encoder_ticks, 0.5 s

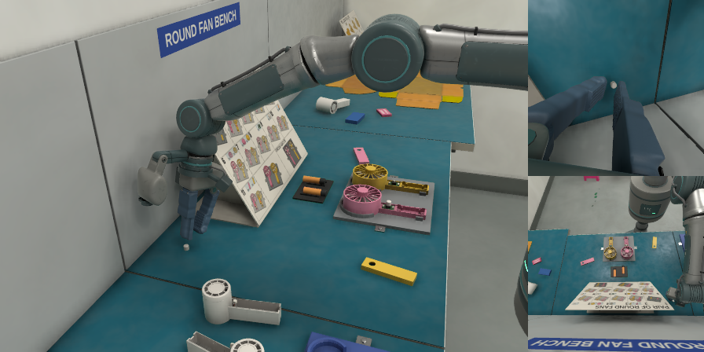R joints -8 81 38 16 56 16, 801 171 44, 7 25 -97, 26 93 26, 17. Torso joints 256. Base. Camera 260 798 594, 43 -77 -46, -88 -47 -3
1954,2965,2475,2233,2689,2227,17,256,0,0,2048

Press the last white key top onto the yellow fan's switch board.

1962,2979,2479,2300,2657,2175,17,256,0,0,2048
